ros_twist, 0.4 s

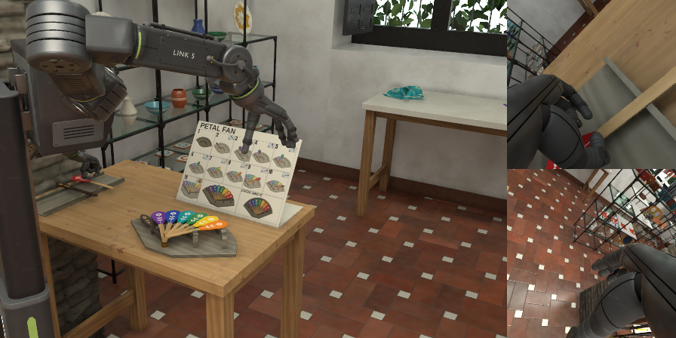R 335 -450 1300, 0 0 -100, 100 0 0, 81, tips 13 -10 103, 18 89 104, 3 90 105, -11 90 102, -24 88 86. L 246 599 875, 0 0 -100, -89 -45 0, 10, tips 14 -23 91, 14 -55 92, 6 -37 62, -8 -34 55, -18 -33 50. Base. Camera -235 -1300 1639, 50 79 -36, 85 -53 2

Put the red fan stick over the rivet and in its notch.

right_twist: {linear: {x: 0.000, y: 0.000, z: 0.000}, angular: {x: 0.00, y: 0.00, z: 0.00}}
right_gripper: {position: 0.081}
right_thumb: {thumb_x: 0.000, thumb_y: 0.000, thumb_z: 0.000}
right_index: {index_x: 0.000, index_y: 0.000, index_z: 0.000}
right_middle: {middle_x: 0.000, middle_y: 0.000, middle_z: 0.000}
right_ring: {ring_x: 0.000, ring_y: 0.000, ring_z: 0.000}
right_little: {little_x: 0.000, little_y: 0.000, little_z: 0.000}
left_twist: {linear: {x: 0.001, y: 0.008, z: -0.040}, angular: {x: 0.00, y: 0.00, z: 0.00}}
left_gripper: {position: 0.010}
left_thumb: {thumb_x: 0.000, thumb_y: 0.000, thumb_z: 0.000}
left_index: {index_x: 0.000, index_y: 0.000, index_z: 0.000}
left_middle: {middle_x: 0.000, middle_y: 0.000, middle_z: 0.000}
left_ring: {ring_x: 0.000, ring_y: 0.000, ring_z: 0.000}
left_little: {little_x: 0.000, little_y: 0.000, little_z: 0.000}
cmd_vel: {linear: {x: 0.000, y: 0.000}, angular: {z: 0.000}}
